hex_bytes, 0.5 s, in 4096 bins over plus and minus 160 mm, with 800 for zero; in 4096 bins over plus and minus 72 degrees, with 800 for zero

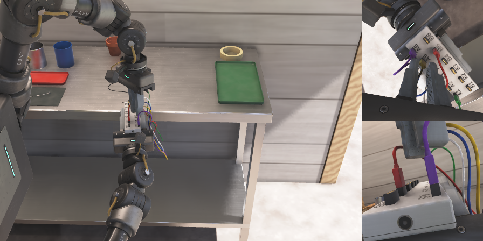R -140 730 1003, -10 -37 92, 99 0 11, 44. L -119 681 951, 1 99 -10, -66 8 75, 13. Camera 896, 0 60 80, 100 0 0

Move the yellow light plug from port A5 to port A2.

800800800800800800AEB7EE8078798017FF31BE24
